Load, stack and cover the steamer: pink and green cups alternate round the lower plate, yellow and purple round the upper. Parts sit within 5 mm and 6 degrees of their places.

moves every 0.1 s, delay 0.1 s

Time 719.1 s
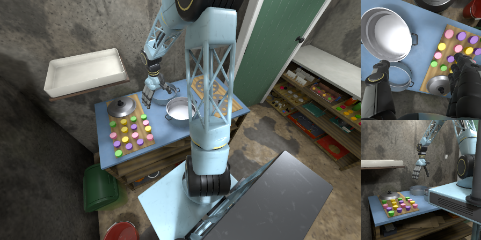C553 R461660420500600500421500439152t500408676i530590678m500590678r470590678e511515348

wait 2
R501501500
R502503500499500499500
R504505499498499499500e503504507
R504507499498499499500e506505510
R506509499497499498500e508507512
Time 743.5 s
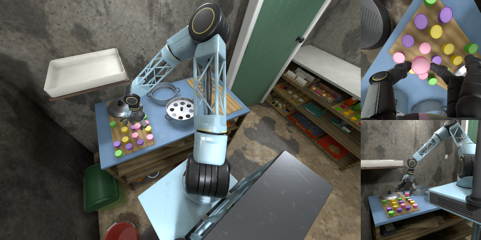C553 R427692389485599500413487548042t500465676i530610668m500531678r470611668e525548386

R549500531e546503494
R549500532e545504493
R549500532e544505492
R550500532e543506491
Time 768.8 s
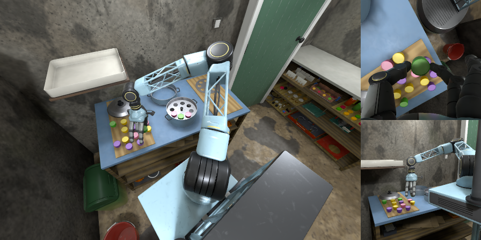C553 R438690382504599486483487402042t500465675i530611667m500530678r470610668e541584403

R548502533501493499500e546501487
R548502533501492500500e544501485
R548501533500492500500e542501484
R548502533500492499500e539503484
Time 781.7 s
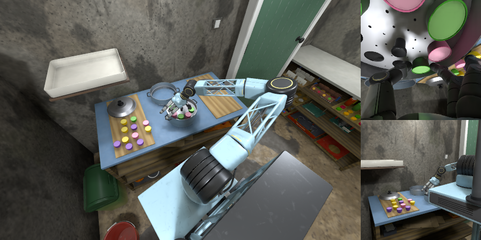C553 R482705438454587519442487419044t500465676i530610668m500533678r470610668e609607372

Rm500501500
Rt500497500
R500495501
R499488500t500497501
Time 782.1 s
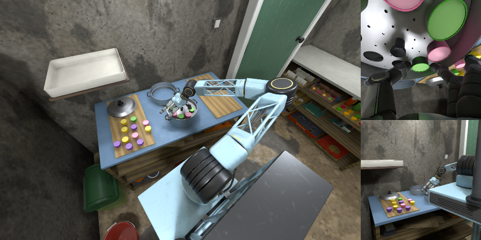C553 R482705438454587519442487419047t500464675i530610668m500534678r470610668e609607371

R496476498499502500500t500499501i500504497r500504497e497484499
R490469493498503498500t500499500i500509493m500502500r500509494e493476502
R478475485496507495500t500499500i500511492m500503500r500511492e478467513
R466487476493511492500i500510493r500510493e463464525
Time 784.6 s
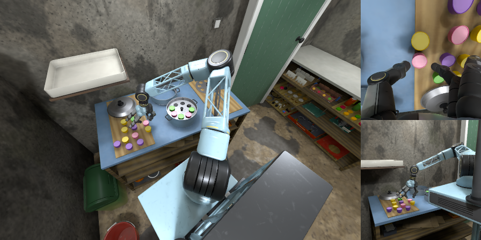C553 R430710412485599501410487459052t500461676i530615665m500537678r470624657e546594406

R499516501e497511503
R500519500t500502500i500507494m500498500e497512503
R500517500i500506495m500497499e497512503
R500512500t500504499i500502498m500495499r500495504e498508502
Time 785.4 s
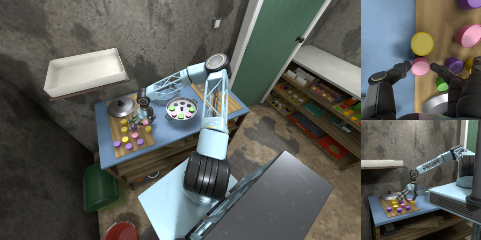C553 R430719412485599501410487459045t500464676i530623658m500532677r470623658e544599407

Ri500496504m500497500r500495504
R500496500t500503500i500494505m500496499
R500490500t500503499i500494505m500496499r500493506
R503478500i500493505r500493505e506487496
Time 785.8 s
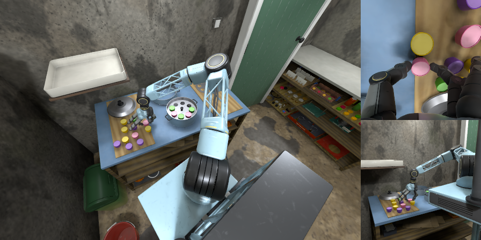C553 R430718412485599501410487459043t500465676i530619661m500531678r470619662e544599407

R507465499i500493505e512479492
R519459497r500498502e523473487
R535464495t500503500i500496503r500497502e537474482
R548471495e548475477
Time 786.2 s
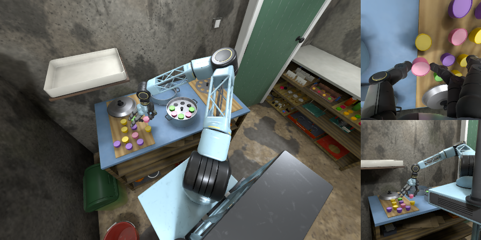C553 R435704411485599502410487459043t500466675i530612667m500531678r470614666e549591404

R554475496r500499500e552478473
R553478504499501499500r500499500e550484473
R551484517499502499500e545491475
R546490531499503500500e536500480
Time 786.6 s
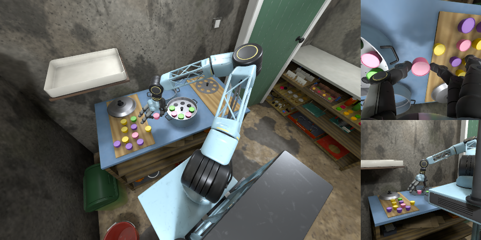C553 R456694412485599502409487460042t500466676i530611668m500531678r470611667e569582394

R539496542499503500500e528505486
R534499548500503499500e519509492
R532500550500504499500e514510495
R532500550500504500500e512510496
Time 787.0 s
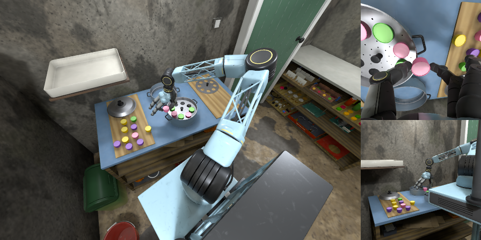C553 R472692429485599502408487464042t500466676i530611668m500531678r470610668e582583387

R532499550501504500500e509510498
R528505544e507512500
R523512535501503499500e503514503
R515517522
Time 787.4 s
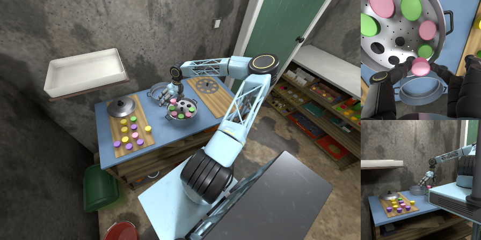C553 R485694448485599502406486468042t500466676i530611668m500531678r470610668e586589386

R506516510
R501511502
R500506500
hold
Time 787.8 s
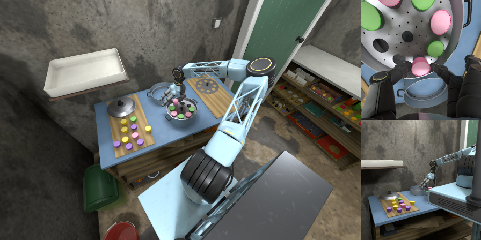C553 R487700452486599503406487469042t500466676i530610668m500531678r470610668e586593387

hold
hold
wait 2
R501503499
R502505499
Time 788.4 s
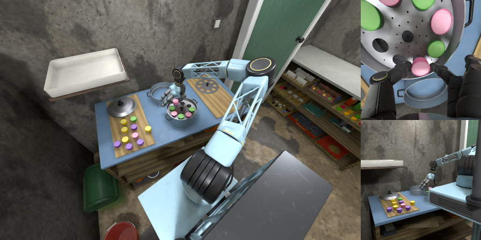C553 R487700452486599503406487469042t500466676i530610668m500531678r470610668e586593387

R502508499
R501508499m500497500
R500508499t500501500m500499500
R500506499t500499500m500501500
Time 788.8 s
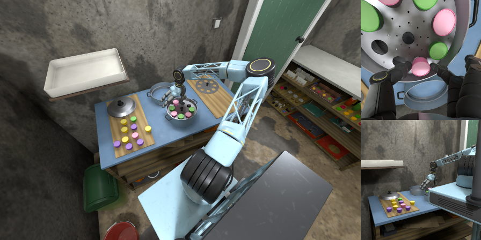C553 R488703452486599503406487469042t500466676i530610668m500531678r470610668e587594388

hold
R500501500t500498500m500501500
Rm500501500
hold
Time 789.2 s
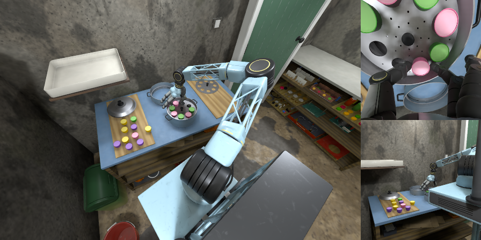C553 R488705452486599503406487469045t500465676i530610668m500533678r470610668e586595388

Rt500499500i500502499r500502499
Ri500508495m500501500r500508495
R499494500i500510492r500510493e502501499
R499486499i500510492r500510492
R495476497500501500500i500507494r500507494
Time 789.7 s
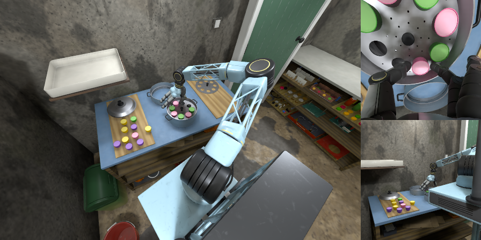C553 R488704452486599503406487469047t500464676i530617664m500534678r470617663e587595388

R489470494501503501500t500499500m500502500
R473476487503507501500t500497500i500502498m500503500r500503498e491479499
R460488480505510501500e481481505
R449498475506512501500t500498500i500501499e471482511
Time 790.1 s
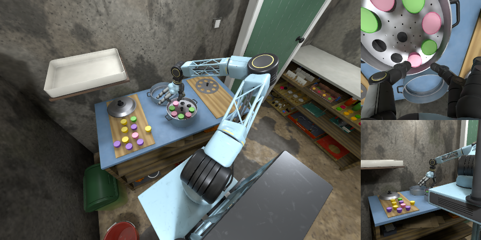C553 R483694449485599506404487474049t500463676i530623658m500535678r470624658e585588387

R447501474506512501500i500501499e465481513
R447501474506513501500e460482515
R447502474506513501500e455484515
R447501474507513500500e451486516
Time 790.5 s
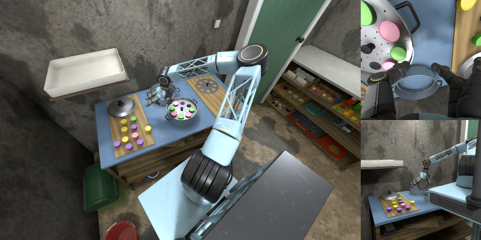C553 R462693439486598516401488490052t500461676i530624657m500537678r470625657e571580392

R448502473507512500500e447491516
R447501474507512500500e443492515
R446503474506512500500e438496514
R446505478505512499500e436503514
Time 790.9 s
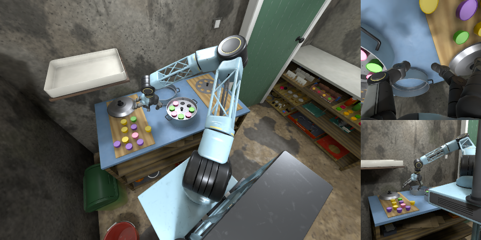C553 R440694429490596528401488507052t500461676i530624657m500537678r470625657e549575398

R445509482505510499500e436510514
R446516489503506500500e440519513
R448522495502503500500e445523511
R456524499e454524508
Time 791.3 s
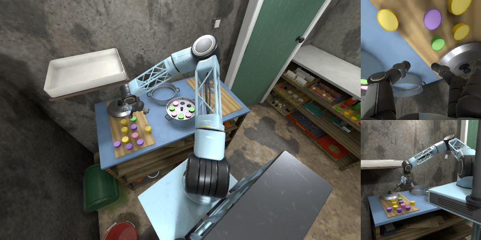C553 R418698422495594535403488520052t500461676i530625657m500537678r470625657e523579404

R465523500e464523506
R479518501
R491513501
R499508500
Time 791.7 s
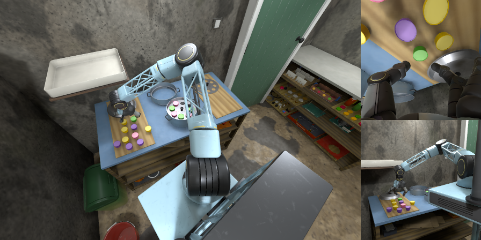C553 R403707421496594535403488521053t500461676i530625657m500537678r470625657e507588406

R500504500
R500501500
hold
hold
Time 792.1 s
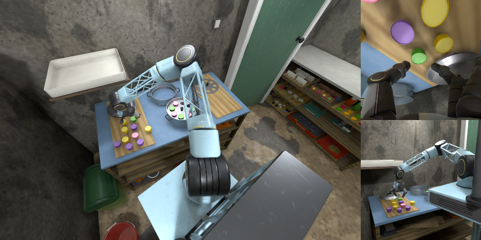C553 R402710421496593535403488521053t500461676i530625657m500537678r470625657e506590407

hold
R500505500
R500511499
R500517499e497512503
R500519499t500502500m500498500e496514503
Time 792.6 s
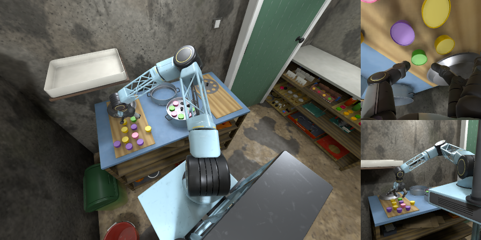C553 R403712421496593535403488521053t500461676i530625657m500537678r470625657e506591407

R501518499e498513503
R500513500t500503499i500496504m500495499r500497502
R500506500t500502500i500501500m500498500r500500499
Rt500503499i500499501m500496499r500499501
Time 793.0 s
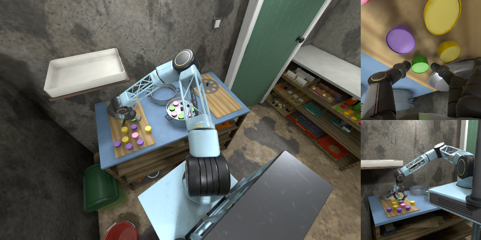C553 R403719421496593535403488521049t500463676i530624657m500535678r470624658e505595408

Rt500501500i500501499m500500501r500502498
R500500500t500502500m500497500r500500501
Rt500502500i500499501m500496500r500495505
R500499500t500503500i500497502r500493506
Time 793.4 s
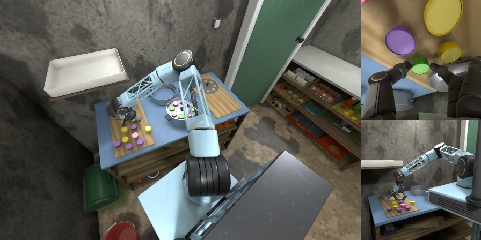C553 R403719421496593535403488521045t500464675i530622659m500533678r470624658e505596408

R500493500i500496503m500496499r500493506
R501485500t500503500
R505471500i500494504m500496499r500496503e511481496
R512461501t500503499i500494505r500498501e520475495
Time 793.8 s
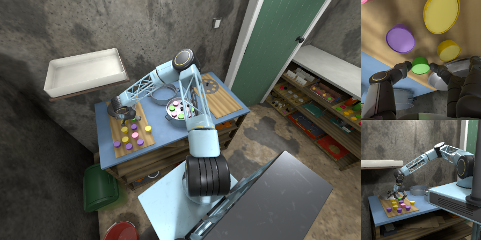C553 R403717421496593535403488521043t500465676i530618662m500531678r470617664e505594408

R529463504i500494505e534472494
R545471507i500496503r500498501e545471492
R555478508i500500499r500496503e553474490
R556480509e554476488
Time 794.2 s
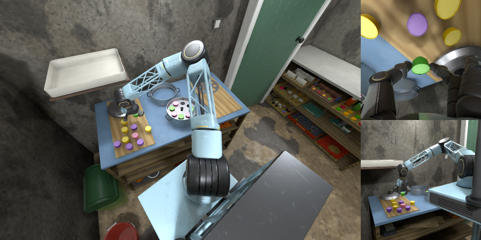C553 R413702423495593536403487521042t500466676i530612667m500531678r470614665e518583405

R556483511500502500500i500500499e552479486
R556486514500503499500e550481485
R556489516499504499500e548485484
R556491519499505499500e545487483
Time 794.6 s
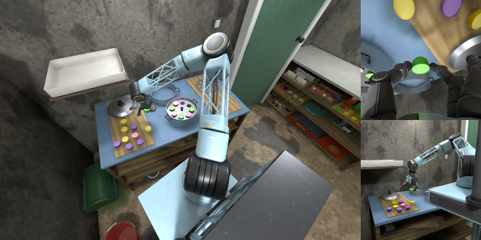C553 R436695427496593536403487522042t500466675i530612667m500531678r470611668e540574400

R555495522500507500500e542490483
R554498524500509500500e538493484
R554499525500510500500e536495484
R554500526500509499500e533497485
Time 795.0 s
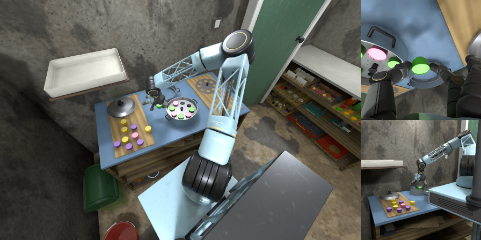C553 R459693436499593536406487531042t500466675i530611667m500531678r470611668e558569393

R553500526500509499500e531498485
R552500526500509499500e529498485
R553499526500510500500e527500485
R552501525500509500500e525500486
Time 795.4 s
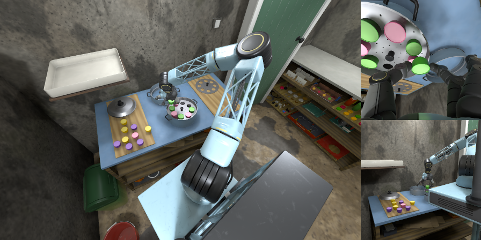C553 R481693446504593535411488543042t500466675i530611667m500531678r470611668e571569386

R543508521501508500500e519505491
R531515515501505499500e512510498
R516517508500503499500
R506514503
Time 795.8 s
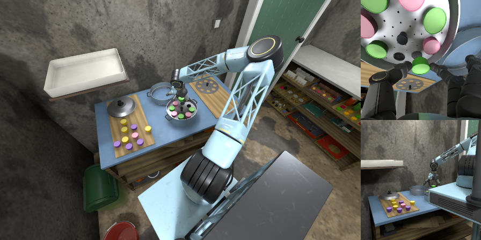C553 R499696455508593535416487552042t500466675i530611667m500531678r470611668e579571382

R500509500
R499504500
hold
hold
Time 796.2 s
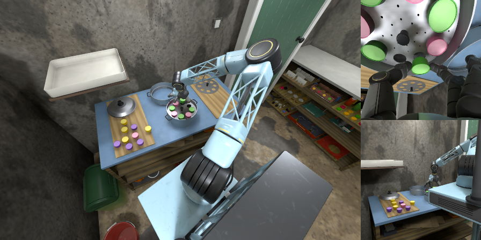C553 R501700456509593534416488553042t500466675i530611667m500531678r470611668e580573384

hold
R500502500
R500505500
R500508500
R500509499i500499501m500497500
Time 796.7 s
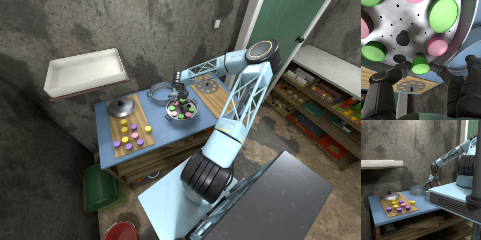C553 R500701456509593534416488553042t500466675i530611667m500531678r470611668e579574384

R500508499t500501500i500500501m500499500
R499505500t500499500i500500499m500501500
R499503500i500500499
Rt500499500i500500499m500501500e503504500
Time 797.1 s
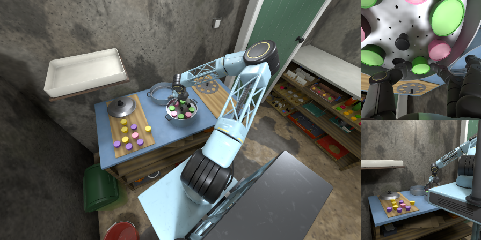C553 R500704456509593534416488553043t500465676i530611667m500532678r470611668e579576385

Rt500498500i500501500
Rm500501500
Rt500499500
Ri500502499m500501500r500502498
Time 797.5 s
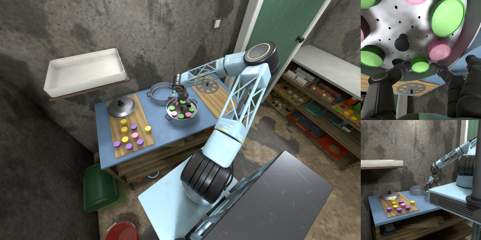C553 R500705456509593534416488553046t500463676i530612667m500533678r470611668e579576385

R500494500i500507495m500501500r500508494
R499487500i500510493m500501500r500511492
R497476497500501501500i500509493m500501500r500510492
R493470491500504501500t500498500i500506495m500502500r500507495e498480491
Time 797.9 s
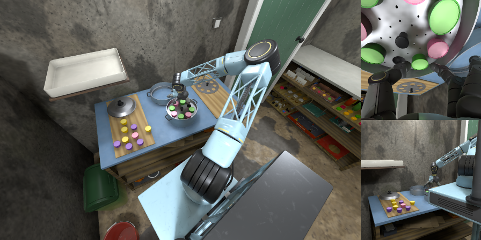C553 R500701455509593535416488553047t500463676i530620661m500534678r470620662e579575385

R483476479499509501500i500503497m500503500r500503497e490483497
R472487468499514501500t500498500r500504496e480488505
R466497460499517501500i500502499e472492511
R464500458499519501500e469495514
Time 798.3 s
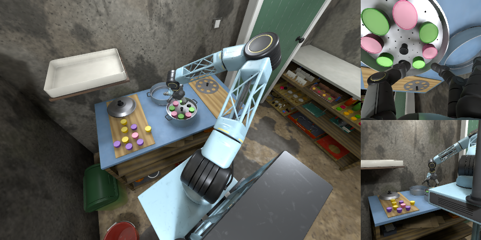C553 R492693446512594533425487565051t500462676i530624658m500536678r470624658e576568383

R464501457498519501500e467498515
R463502457498519501500e466499515
R463501457499519502500e466500515
R463501457499519502500e465501515
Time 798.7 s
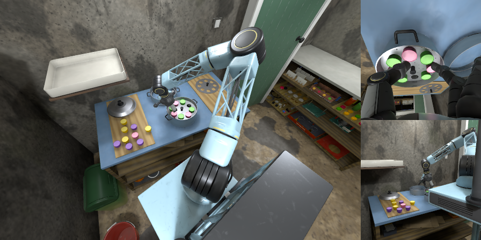C553 R477693428518595527446486583052t500462676i530625657m500537678r470625657e563566389

R464501457499518502500e464501513
R464502457499518502500e463503512
R464501457499519502500e462504512
R464501458499519502500e461504511
